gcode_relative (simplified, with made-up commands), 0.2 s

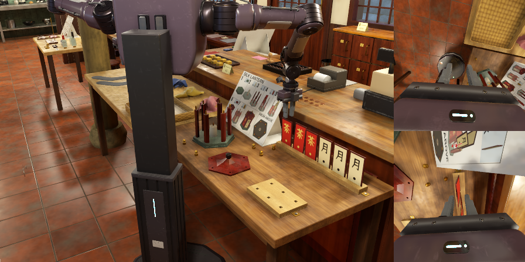R 431 -439 178, 0 0 -100, 70 -71 0, 26. L 413 348 402, 0 -1 -100, 78 -63 0, 36. Base. Camera -1203 -502 826, 87 27 -41, 28 -96 -4

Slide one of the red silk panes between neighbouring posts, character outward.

T1 G91 G1 X-0.1 Y-0.3 Z-1.4
